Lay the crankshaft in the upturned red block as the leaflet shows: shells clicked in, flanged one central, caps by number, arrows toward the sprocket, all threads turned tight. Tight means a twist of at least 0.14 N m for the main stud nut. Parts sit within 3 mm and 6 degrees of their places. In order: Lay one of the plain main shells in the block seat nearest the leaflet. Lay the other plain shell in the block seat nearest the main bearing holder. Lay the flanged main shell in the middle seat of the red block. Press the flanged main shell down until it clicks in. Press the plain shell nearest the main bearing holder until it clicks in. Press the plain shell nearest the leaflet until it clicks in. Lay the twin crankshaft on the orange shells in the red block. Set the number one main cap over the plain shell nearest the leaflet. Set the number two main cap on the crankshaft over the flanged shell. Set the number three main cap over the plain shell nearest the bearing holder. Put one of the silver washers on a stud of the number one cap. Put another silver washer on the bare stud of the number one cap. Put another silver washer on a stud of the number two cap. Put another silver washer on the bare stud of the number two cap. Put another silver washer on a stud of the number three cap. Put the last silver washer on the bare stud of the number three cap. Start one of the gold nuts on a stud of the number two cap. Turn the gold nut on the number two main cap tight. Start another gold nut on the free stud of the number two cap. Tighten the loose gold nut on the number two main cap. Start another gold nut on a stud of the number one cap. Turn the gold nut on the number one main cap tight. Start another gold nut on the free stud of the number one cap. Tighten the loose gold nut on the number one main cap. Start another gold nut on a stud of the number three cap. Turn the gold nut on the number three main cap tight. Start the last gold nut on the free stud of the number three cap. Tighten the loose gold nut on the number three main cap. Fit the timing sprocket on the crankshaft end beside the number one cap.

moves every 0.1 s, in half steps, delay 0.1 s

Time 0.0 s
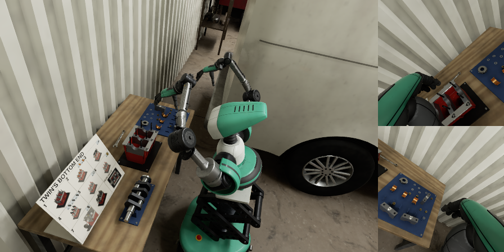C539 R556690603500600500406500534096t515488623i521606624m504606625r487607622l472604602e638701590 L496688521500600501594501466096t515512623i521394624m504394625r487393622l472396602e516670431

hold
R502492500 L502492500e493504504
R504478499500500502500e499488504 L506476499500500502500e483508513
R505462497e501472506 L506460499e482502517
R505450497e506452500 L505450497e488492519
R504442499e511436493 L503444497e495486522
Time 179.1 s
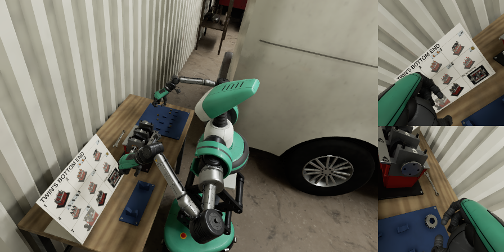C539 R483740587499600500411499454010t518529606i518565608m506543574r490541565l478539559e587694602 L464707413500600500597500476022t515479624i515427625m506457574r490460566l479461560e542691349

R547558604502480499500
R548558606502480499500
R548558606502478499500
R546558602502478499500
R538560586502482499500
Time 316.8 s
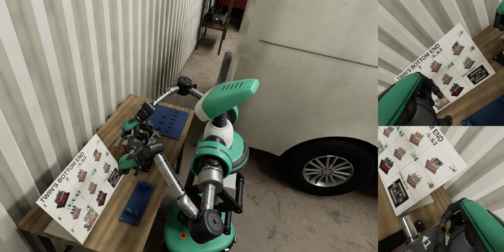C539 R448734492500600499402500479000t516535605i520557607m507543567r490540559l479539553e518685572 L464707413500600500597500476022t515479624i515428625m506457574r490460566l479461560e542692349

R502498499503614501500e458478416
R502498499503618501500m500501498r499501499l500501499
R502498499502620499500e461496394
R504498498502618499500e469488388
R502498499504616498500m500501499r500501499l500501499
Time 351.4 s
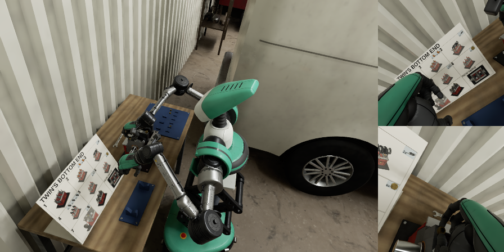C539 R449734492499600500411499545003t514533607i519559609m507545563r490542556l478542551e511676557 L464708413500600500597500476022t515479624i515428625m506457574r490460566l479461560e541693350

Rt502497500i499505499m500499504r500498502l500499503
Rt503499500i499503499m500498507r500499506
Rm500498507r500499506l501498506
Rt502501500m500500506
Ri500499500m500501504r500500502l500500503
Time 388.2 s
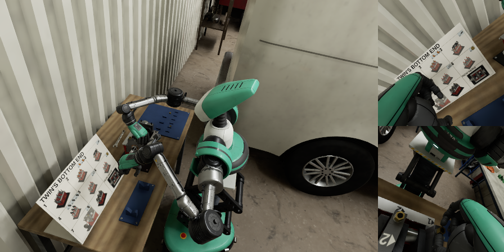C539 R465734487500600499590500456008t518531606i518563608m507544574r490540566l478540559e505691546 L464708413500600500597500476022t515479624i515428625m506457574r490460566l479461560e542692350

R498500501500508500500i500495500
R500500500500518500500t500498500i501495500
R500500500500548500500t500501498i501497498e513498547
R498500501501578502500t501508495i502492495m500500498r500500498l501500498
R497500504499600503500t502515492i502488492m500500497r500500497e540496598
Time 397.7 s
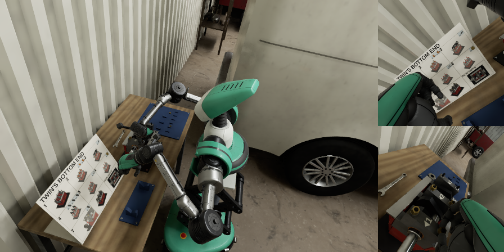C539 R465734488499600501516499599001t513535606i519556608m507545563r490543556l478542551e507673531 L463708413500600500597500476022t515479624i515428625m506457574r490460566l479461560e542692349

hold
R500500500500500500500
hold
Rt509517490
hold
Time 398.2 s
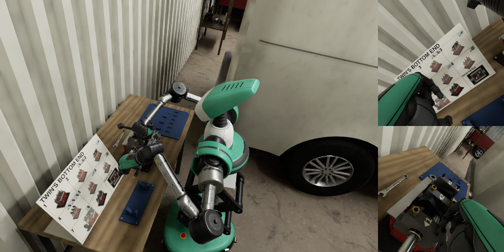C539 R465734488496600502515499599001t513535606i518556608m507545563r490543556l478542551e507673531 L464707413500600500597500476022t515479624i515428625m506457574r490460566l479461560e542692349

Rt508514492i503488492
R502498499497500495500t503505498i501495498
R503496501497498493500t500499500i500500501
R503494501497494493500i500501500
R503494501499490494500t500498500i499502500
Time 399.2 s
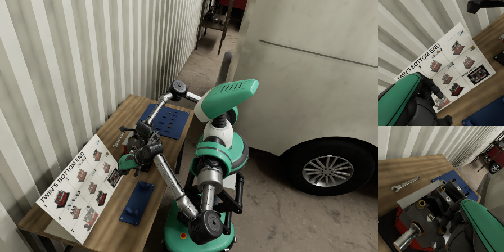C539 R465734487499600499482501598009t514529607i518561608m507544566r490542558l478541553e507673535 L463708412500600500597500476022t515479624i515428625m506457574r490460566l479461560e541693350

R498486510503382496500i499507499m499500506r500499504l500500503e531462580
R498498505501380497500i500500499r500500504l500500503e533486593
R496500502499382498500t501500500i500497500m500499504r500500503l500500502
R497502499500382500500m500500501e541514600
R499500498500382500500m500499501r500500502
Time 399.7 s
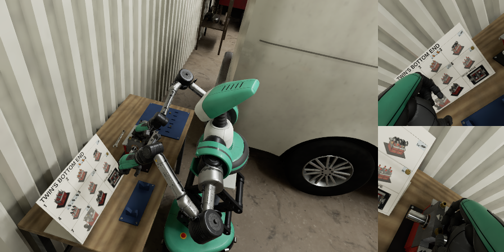C539 R464732488500600501404500529009t517531606i518565607m506544573r490541564l478540558e515666558 L464708413500600500597500476022t515479624i515428625m506457574r490460566l479461560e542692350

R502504499500388500500m500500501r500500502l500500501
R500508500498396501500e534530562
R496506500496424502500e524514537
R496502500496464502500l501499501
hold
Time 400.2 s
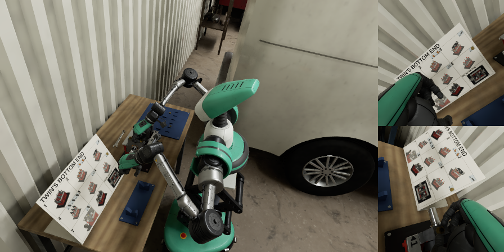C539 R464734488498600501416499446008t518531606i518564607m506544574r490541566l478540559e524672575 L464708413500600500597500476022t515479624i515428625m506457574r490460566l479461560e542692349

hold
hold
hold
R502498499499502498500t500503500i500498500
R502498499499504498500t500505500i500496500
R502498499499508498500i501496500
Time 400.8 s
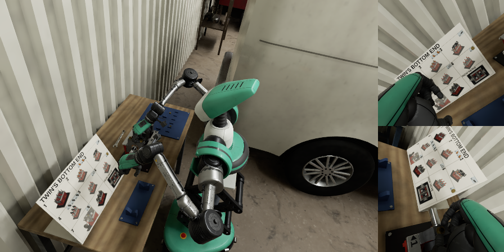C539 R464734488499600500417499445008t518531606i518564607m506544574r490541566l479539560e525672576 L464708413500600500597500476022t515479624i515428625m506457574r490460566l479461560e542692349

R502500499500514500500t500498500i500495500
R500500500500526500500i500495500
R500500500500538500500t501503498i501496498m500500499r500500499l500500499
R502500499502550499500t501514493i502489493m500500497r500500497l500500498
R503500501500558500500t503521488i504483487l501500497e484472461
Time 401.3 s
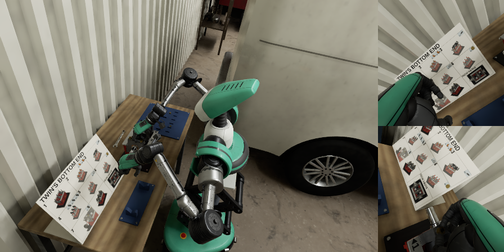C539 R464734488500600500407499463004t517532606i518558608m506544574r490541566l479539560e524671574 L464708413500600500597500476022t515479624i515428625m506457574r490460566l479461560e542692349

R503498501501564502500t503522486i504481486m500500497r500500497
R503498501503564501500t504523485i505479485m500500497r500500497l501501497
R502498499500564500500t503523485m500500497r500500497
R502498499500564500500m500500497r500500497l500500498
R502500499500564500500i505478484m500500497r500500497l500500498e477490442
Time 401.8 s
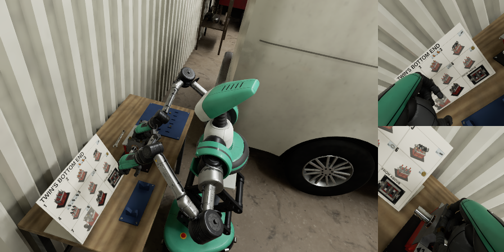C539 R465734488499600500402499520001t517535606i519558608m506544569r490540562l479540555e518665562 L464708413500600500597500476022t515479624i515428625m506457574r490460566l479461560e542692349

R503500501500566500500
R503500501500566500500t504523484m500500497r500501497l500501498
R503500501500560500500e483502450
R503500501500536500500m500500497l500501498
Rm500501498r499501498
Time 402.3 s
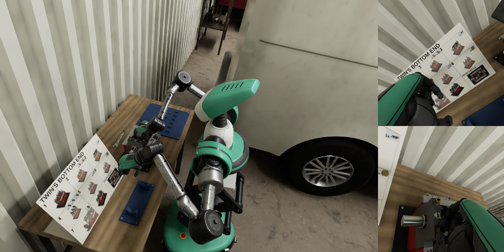C539 R465734488499600500431500572001t517535607i518558608m507544565r490541558l479540553e512665548 L464708412500600500597500476022t515479624i515428625m506457574r490460566l479461560e542692349

Rt503519487i504481487m500501498l500501499
Rt503519488l500501499
R501500502499504498500t504522485i505479484r500502499
R501500502499526498500t504523484i505478483
R500500500502544499500
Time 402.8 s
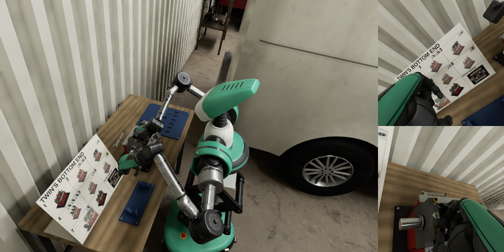C539 R465734488500600499438500578002t517535607i519558608m507545562r490543556l478542551e512665546 L464708413500600500597500476022t515479624i515428625m506457574r490460566l479461560e542692349

R500500500502532499500
Rt503521486i504480486
R501500502t503517489i504483489
Ri503484489
R501500502500504500500t503520487i504481487
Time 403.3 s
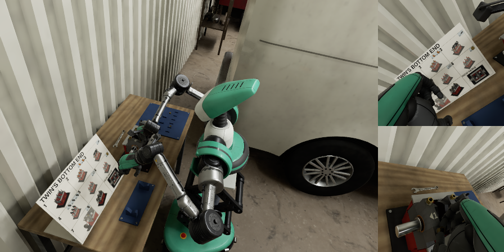C539 R465734488500600500453500588002t517535607i518558608m507545562r490543556l478542551e510666541 L464708413500600500597500476022t515479624i515428625m506457574r490460566l479461560e542692349

R501500502500526500500t504522485i505479485
R500500500500544500500t504523484i505478484
R500500500500532500500e495504476
R501500502500512500500t504522485i504480485
Rt504518489i504483489
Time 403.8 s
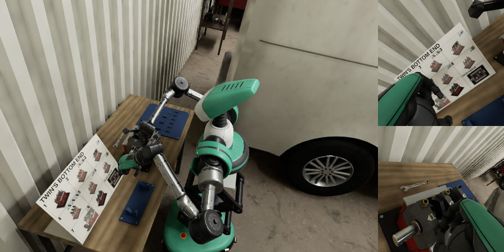C539 R465734488500600501473500596002t516535606i518558608m507545562r490543556l478542551e509668537 L464708412500600500597500476022t515479624i515428625m506457574r490460566l479461560e542692349

Rt504520487i504481487
R501500502500504500500t505523484i505478484
R502500499498524501500e486534493
R502500499498544501500e482552491
R502500499500534500500
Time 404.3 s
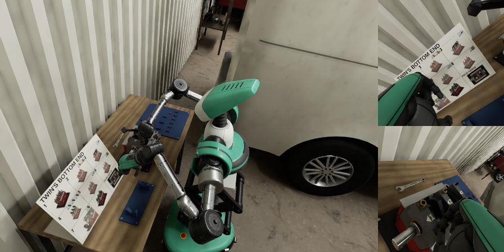C539 R465734488500600500482500598002t516535607i518558608m507545562r490543556l478542551e508670536 L464708413500600500597500476022t515479624i515428625m506457574r490460566l479461560e542692349

hold
hold
hold
Rt505519489i504483489
R502500499497502499500t501507497i501494497
Rt500499500i500501500
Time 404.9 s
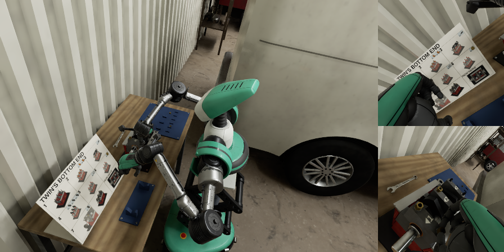C539 R465734488500600501497499600002t516535607i518558608m507545562r490543556l478542551e506674534 L464708413500600500597500476022t515479624i515428625m506457574r490460566l479461560e542692350

R502500499500500500500t500498500
R502500499500498500500t500498500i500502500
Rt500497500i500503500
R500498500t500496500i499504500
Rt500498500m500500501
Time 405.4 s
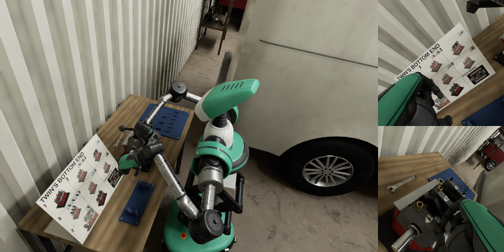C539 R466734488501600500497500600006t515532607i518560608m507545562r490543556l478542551e506674535 L464708413500600500597500476022t515479624i515428625m506457574r490460566l479461560e542692350

Rt501500500m500499505r500499502l500499501
Rt502501500m500498507r500498506l500498505
Rm500498508r500498504l500498504
Rm500500506r500498506l501499506
R501498502500498500500m500501504r500499505
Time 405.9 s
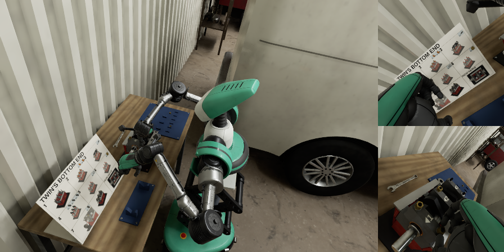C539 R465734488500600500497500600008t517530607i518563608m507543569r490541560l478540554e506674535 L464707413500600500597500476022t515479624i515428625m506457574r490460566l479461560e542692350

R501496502500488500500m500501503r500499505l501500504
R501494502500470500500r500500502e509476515
R499492503500434500500r500500501e526436527
R498492505500400500500r500500501e534434553
R500494504500386500500e529470581
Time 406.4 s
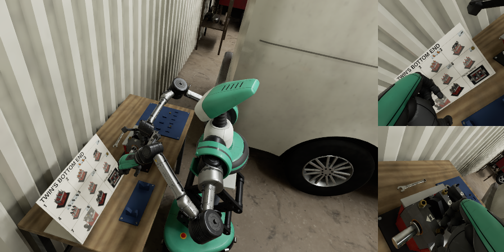C539 R465733488500600500470500595008t517530607i518564608m507543574r490540565l479539559e509668538 L464708413500600500597500476022t515479624i515428625m506457574r490460566l479461560e542692349

R499498503500384500500
R498506501498382501500
R499510498498390501500e536516596
R500506500498432501500
hold
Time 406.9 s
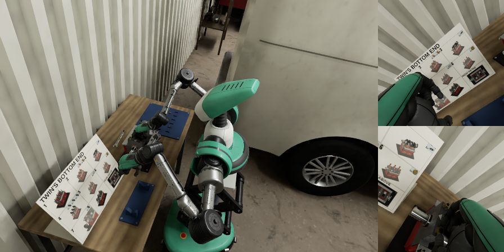C539 R465733488500600501402499519008t517530607i518564608m507544574r490540566l479539559e518666562 L464708413500600500597500476022t515479624i515428625m506457574r490460566l479461560e542692349

R499500498500498500500
R499500498500500500500
hold
Rt500503500i500497500
R500500500497504499500t500505500i501494500
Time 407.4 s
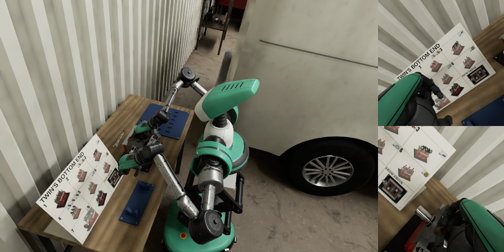C539 R464734488499600501400499509008t517530607i518564608m507544574r490540566l479539559e519666565 L464708412500600500597500476022t515479624i515428625m506457574r490460566l479461560e542692349

R499500498497506499500
R499500498500508500500t500498500i501494500
R500500500500512500500t501502497i501496497
R500500500500516500500t502513493i503487492m500500497r500500497l500500498
R502500499500520500500t503522487i504481486
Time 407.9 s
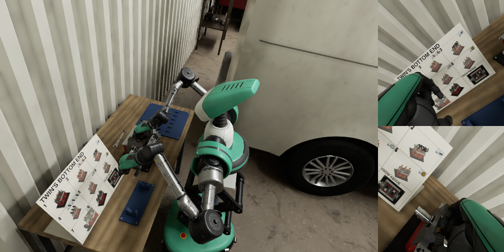C539 R464734488499600500401499514004t517532607i518558609m507544574r490540566l479539559e518666564 L464707413500600500597500476022t515479624i515428625m506457574r490460566l479461560e542692349

R502498499500538500500t503523486i502479485m500500497r500500497l501500497
R502498499500550500500t504524485i500478484m500500497r500500497
R502498499500536500500m500500497r500500497l501501498
Rt506524484i504478483m500500497r500500497l500500498
Rm500500497r500500497l500500498
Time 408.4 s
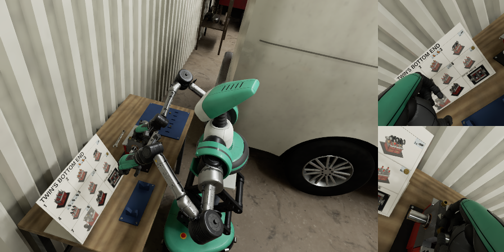C539 R465734488499600499411500545001t515534606i519557608m507544569r490540562l479540556e515666556 L464708412500600500597500476022t515479624i515428625m506457574r490460566l479461560e542692349

hold
R501500502502504499500m500500497r500501497l500501498
R501500502502526499500e494490474
R502500504502544499500t507524484m500500497l500501498
R502500504502534499500
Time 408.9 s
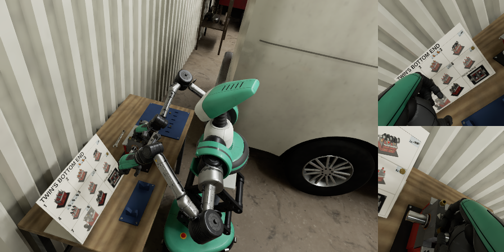C539 R465734488499600500413500549001t515535606i519558608m507544566r490540558l479540553e514665553 L464708413500600500597500476022t515479624i515428625m506457574r490460566l479461560e542692349

Rm500501498r499501499l500501499
hold
hold
R501500502500526500500r500502499
R501500502500546500500
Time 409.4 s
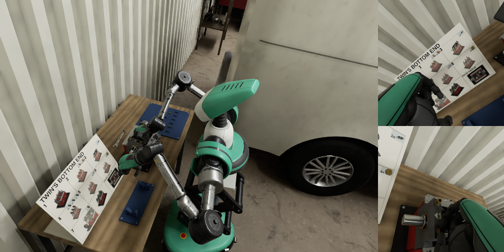C539 R465734488500600501424499565001t515535606i519558608m507545563r490542557l478542551e513665550 L464708412500600500597500476022t515479624i515428625m506457574r490460566l479461560e542692349

R500500500499534498500
hold
hold
hold
R500500500500518500500
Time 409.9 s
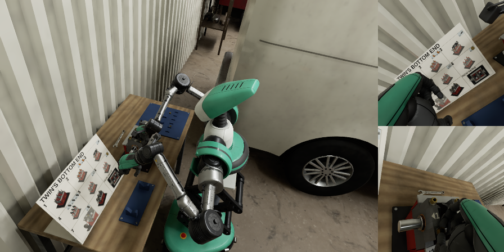C539 R465734488500600500440500580001t515535607i519558608m507545563r490543556l478542551e511666545 L464707413500600500597500476022t515479624i515428625m506457574r490460566l479461560e542692350

R500500500500534500500t508524483
R500500500500524500500
hold
hold
R501500502497504499500t507519489i503482488
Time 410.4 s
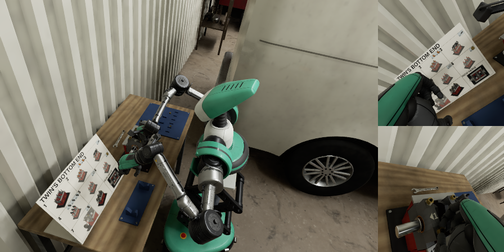C539 R465734488500600501453499588002t515535607i519558608m507545563r490543556l478542551e510668542 L464708413500600500597500476022t515479624i515428625m506457574r490460566l479461560e542692350

Rt502507497i501493497
R500500500500502500500t500499500i500501500
R500500500500500500500t500498500
Rt500498500i500502500
Rt500497500i500503500
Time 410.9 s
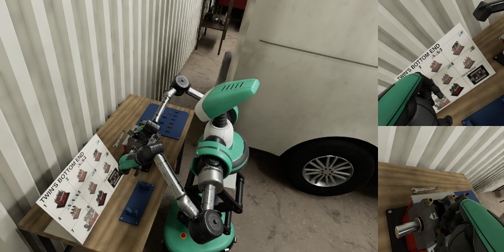C539 R465734488500600500454500589003t514534607i519558609m507545563r490543556l478542551e510668542 L464707413500600500597500476022t515479624i515428625m506457574r490460566l479461560e542692350

Rt500496500i500504500
R500498500
Rt501500500i499503500m500499505r500499502l500500502
Rt502501500m500498507r500498506l500498505
Ri499501499m500498508r500498504l500499503
